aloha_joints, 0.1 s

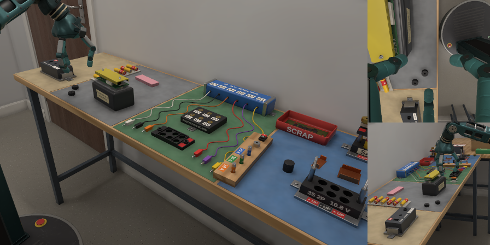R joints -96 4 106 -30 -82 -135, 94 366 949, 2 0 -100, -67 -74 -1, 79, tips 0 -48 152, 41 24 152, -41 24 153. Torso joints 825. Base. Camera 889 -275 1272, -43 76 -49, 86 51 2
[-1.679, 0.066, 1.856, -0.520, -1.430, -2.355, 0.53, 0.000, -0.048, 0.152, 0.041, 0.024, 0.152, -0.041, 0.024, 0.153, 0.825, 0.000, 0.000, 0.000]

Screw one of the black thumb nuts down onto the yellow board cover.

[-1.669, 0.064, 1.857, -0.513, -1.425, -2.362, 0.54, 0.000, -0.048, 0.152, 0.041, 0.024, 0.152, -0.041, 0.024, 0.153, 0.825, -0.019, 0.000, -0.029]
